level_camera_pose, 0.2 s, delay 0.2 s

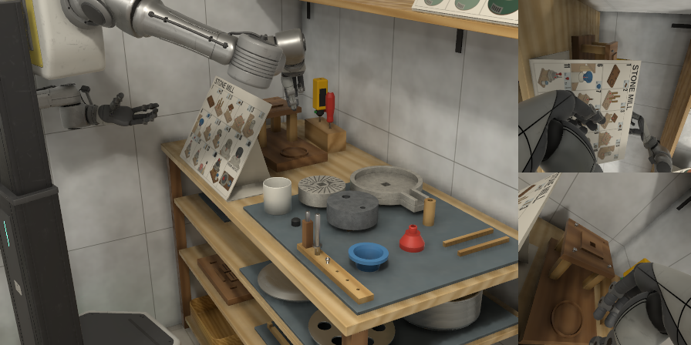R 86 495 1770, 12 99 5, 1 -5 100, 20, tips 16 32 134, 26 68 135, 6 68 135, -11 43 71. L -390 485 1818, 70 -49 -52, -71 -53 -46, 104, tips 9 10 133, 25 -112 135, 6 -113 135, -11 -113 131. Base. Camera 1520, -1 37 93, 100 3 0
R522624692512599505501495600020t500500500i500500500m500500500r500500500 L403621704570451448429447454104t500500500i500500500m500500500r500500500 B500500500

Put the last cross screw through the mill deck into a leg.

R530622668513599505524492597020t500499500r500500499
